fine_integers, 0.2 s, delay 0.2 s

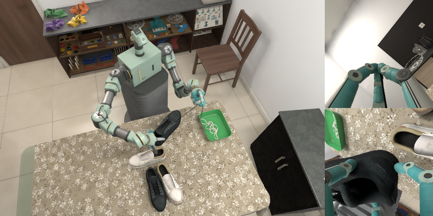R 535 -271 268, -5 51 -86, -66 -66 -35, 82, tips 0 -53 147, 34 20 146, -50 21 146. L 609 40 489, 78 -50 38, -36 -85 -38, 0, tips 0 4 148, 4 -5 148, -6 -4 148. Base. Camera 994 -568 1564, -41 32 -85, 64 77 -1
53479,-27057,26755,-24779,9188,3204,8196,0,-5322,14664,3447,1991,14616,-4975,2077,14636,60930,4035,48887,14879,-8009,25037,0,0,445,14760,395,-459,14846,-622,-406,14847,0,0,0

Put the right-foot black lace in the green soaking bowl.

53149,-27942,26671,-24830,9217,3238,6695,-100,-2620,14166,2545,1491,14416,-1413,-164,13512,61130,5289,50209,15057,-8766,24834,4211,0,-2274,12879,-2886,1634,11825,2750,1569,11840,1,-7,1
